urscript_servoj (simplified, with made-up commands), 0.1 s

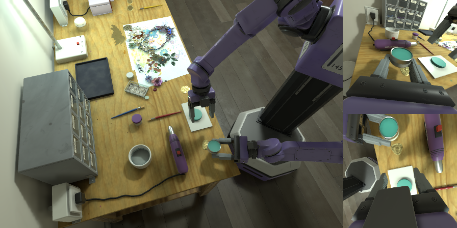R joints 137 9 -36 119 -117 50 23, 412 -406 90, 30 28 -91, 69 -72 0, 72. L joints 46 -9 97 57 94 0 -48, 498 -304 52, 38 -90 -21, -92 -39 0, 51. Torso joints 714. Camera 823 -310 858, -41 -24 -88, -49 87 -1
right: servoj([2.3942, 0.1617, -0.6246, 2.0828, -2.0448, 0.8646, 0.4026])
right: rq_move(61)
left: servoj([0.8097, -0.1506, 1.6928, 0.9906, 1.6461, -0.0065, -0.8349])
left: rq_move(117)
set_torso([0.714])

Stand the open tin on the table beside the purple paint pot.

right: servoj([2.4218, -0.0505, -0.5251, 2.1053, -1.9109, 0.8368, 0.6637])
left: servoj([0.8116, -0.1501, 1.6903, 0.9911, 1.6475, -0.0078, -0.8329])
left: rq_move(144)
